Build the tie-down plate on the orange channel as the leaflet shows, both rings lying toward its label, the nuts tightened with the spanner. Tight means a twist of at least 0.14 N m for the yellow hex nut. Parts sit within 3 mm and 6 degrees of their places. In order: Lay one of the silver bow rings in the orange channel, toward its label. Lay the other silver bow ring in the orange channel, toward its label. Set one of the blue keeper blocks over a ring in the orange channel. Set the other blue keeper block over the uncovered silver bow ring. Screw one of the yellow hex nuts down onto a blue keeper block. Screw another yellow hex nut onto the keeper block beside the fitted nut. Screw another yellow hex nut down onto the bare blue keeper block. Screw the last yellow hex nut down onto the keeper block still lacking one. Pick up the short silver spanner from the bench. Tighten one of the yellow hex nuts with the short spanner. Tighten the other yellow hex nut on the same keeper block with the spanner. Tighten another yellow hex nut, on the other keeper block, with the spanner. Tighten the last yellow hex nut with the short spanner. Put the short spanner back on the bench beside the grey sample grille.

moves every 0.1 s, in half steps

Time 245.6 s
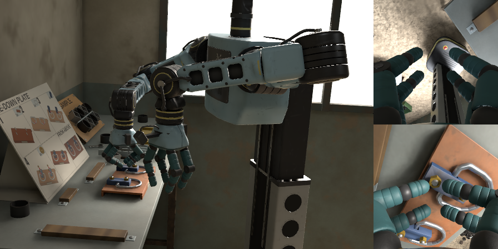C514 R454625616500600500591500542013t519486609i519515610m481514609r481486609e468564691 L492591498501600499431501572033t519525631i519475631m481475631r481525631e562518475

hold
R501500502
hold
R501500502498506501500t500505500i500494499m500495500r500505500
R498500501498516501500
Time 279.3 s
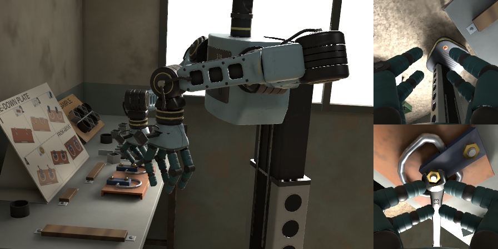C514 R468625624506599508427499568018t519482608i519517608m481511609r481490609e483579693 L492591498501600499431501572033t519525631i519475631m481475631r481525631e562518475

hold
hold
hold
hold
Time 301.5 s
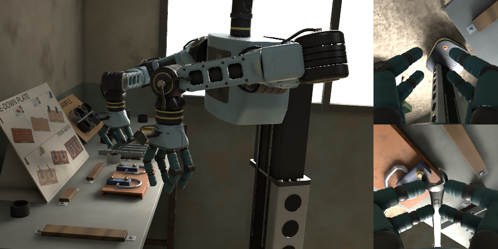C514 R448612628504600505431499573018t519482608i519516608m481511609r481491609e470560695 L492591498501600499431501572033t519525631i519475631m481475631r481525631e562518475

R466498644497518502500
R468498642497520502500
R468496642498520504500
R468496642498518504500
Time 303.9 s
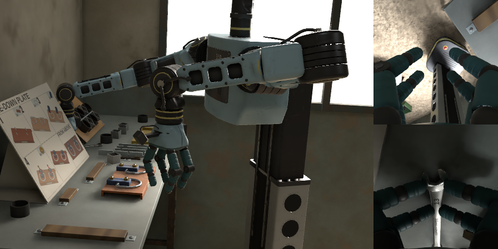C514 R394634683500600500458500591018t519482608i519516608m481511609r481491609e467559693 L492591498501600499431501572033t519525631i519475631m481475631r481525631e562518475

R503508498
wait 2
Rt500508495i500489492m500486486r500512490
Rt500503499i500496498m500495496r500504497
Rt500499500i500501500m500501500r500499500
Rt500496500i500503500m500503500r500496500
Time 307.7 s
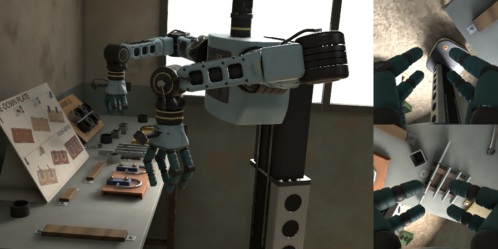C514 R443593662499600500466500594027t519478609i519522609m481522609r481478609e496533719 L492591498501600499431501572033t519525631i519475631m481475631r481525631e562518475

R548444413499510498500
R538454430499508498500
R528466447499506498500
R519480469
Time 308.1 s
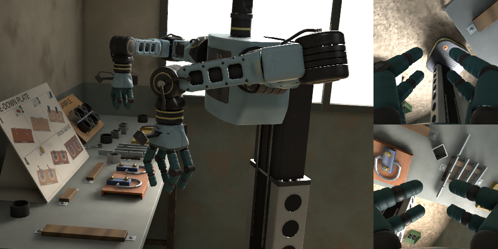C514 R449586651499600500470500596027t519478609i519522609m481522609r481478609e490538716 L492591498501600499431501572033t519525631i519475631m481475631r481525631e562518475

hold
hold
hold
hold
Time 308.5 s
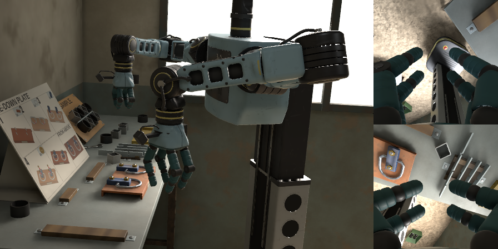C514 R449586650500600500471500596027t519478609i519522609m481522609r481478609e488539716 L492591498501600499431501572033t519525631i519475631m481475631r481525631e562518475

hold
hold
hold
hold
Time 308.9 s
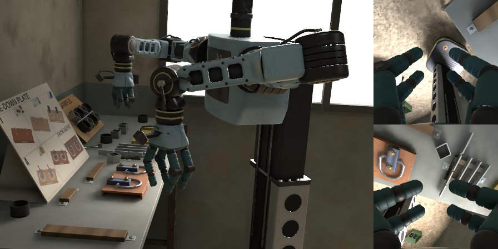C514 R449586650500600500471500596027t519478609i519522609m481522609r481478609e488539716 L492591498501600499431501572033t519525631i519475631m481475631r481525631e562518475

hold
hold
hold
hold
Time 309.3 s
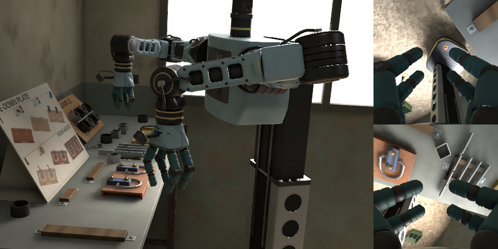C514 R449586650500600500471500596027t519478609i519522609m481522609r481478609e488539716 L492591498501600499431501572033t519525631i519475631m481475631r481525631e562518475

done
